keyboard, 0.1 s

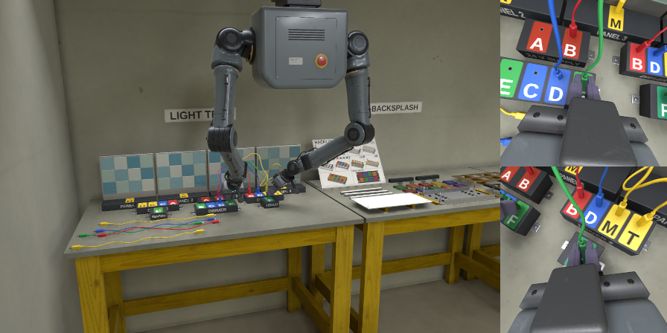R 93 532 1798, -57 72 39, 57 0 82, 12. L -106 534 1741, -18 71 68, 96 0 26, 12. Base. Camera 595, 0 21 98, 100 2 0

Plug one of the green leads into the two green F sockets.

R> f4 s1 x12 L> a1 f3 s1 x12
